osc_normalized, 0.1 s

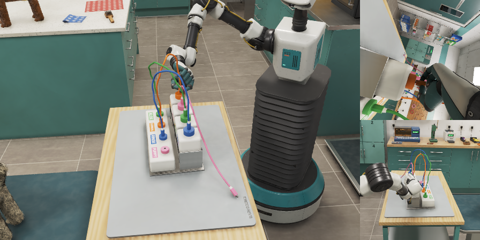R 660 -297 1030, 94 6 -34, -2 99 13, 0, tips 13 40 101, 18 59 109, 6 45 63, -10 43 57, -22 42 51. Base. Camera 1703 376 1741, -70 -44 -57, -52 85 -3

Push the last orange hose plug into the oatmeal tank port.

[0.000, 0.002, -0.002, 0.005, 0.005, 0.090, 0.99, 0.000, 0.000, 0.000, 0.000, 0.000, 0.000, 0.000, 0.000, 0.000, 0.000, 0.000, 0.000, 0.000, 0.000, 0.000, 0.000, 0.000, 0.000]
